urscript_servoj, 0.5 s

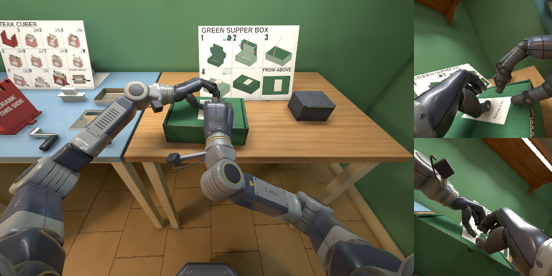R joints 14 45 -71 118 -39 -82 60, 518 -8 970, 85 4 -53, 53 -2 85, 18, tips 15 31 124, 21 63 125, 4 63 125, -12 64 122, -28 66 109. L joints 32 72 -66 73 128 -45 -46, 590 -20 964, 9 -74 -67, -38 59 -71, 26, tips 16 -28 123, 21 -69 125, 4 -69 125, -13 -70 122, -27 -72 109. Torso joints 407. Base. Head 0 45. Camera 114 1 1271, 71 0 -71, 0 -100 0
servoj([0.2358, 0.7882, -1.2415, 2.0619, -0.6807, -1.4387, 1.0557]) # right
rq_move(208) # right
set_thumb([0.015, 0.031, 0.124]) # right
set_index([0.021, 0.063, 0.125]) # right
set_middle([0.004, 0.063, 0.125]) # right
set_ring([-0.012, 0.064, 0.122]) # right
set_little([-0.028, 0.066, 0.109]) # right
servoj([0.5611, 1.2592, -1.1539, 1.2698, 2.2373, -0.7791, -0.8109]) # left
rq_move(186) # left
set_thumb([0.016, -0.028, 0.123]) # left
set_index([0.021, -0.069, 0.125]) # left
set_middle([0.004, -0.069, 0.125]) # left
set_ring([-0.013, -0.070, 0.122]) # left
set_little([-0.027, -0.072, 0.109]) # left
set_torso([0.407])
set_base([0.000, 0.000, 0.0000])
set_head([-0.0006, 0.7854])

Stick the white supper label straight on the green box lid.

servoj([0.2265, 0.7798, -1.2472, 2.0795, -0.6938, -1.4603, 1.0467]) # right
rq_move(207) # right
set_little([-0.028, 0.065, 0.109]) # right
servoj([0.5589, 1.2537, -1.1554, 1.2660, 2.2359, -0.7814, -0.8171]) # left
rq_move(149) # left
set_thumb([0.014, -0.014, 0.126]) # left
set_middle([0.004, -0.070, 0.125]) # left
set_ring([-0.013, -0.069, 0.122]) # left
set_base([0.000, 0.000, 0.0001])
